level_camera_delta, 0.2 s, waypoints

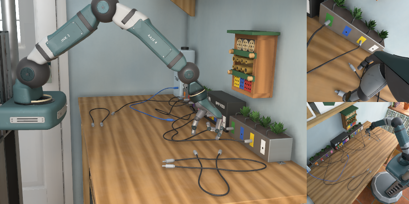R 196 404 1257, -19 98 3, 98 19 -8, 49, tips 15 3 124, 15 89 124, 6 44 75. Base. Camera 479, 0 22 97, 100 -2 0

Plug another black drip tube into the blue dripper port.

R510511494504511493484t500512485i500488483m500500500 B500500500
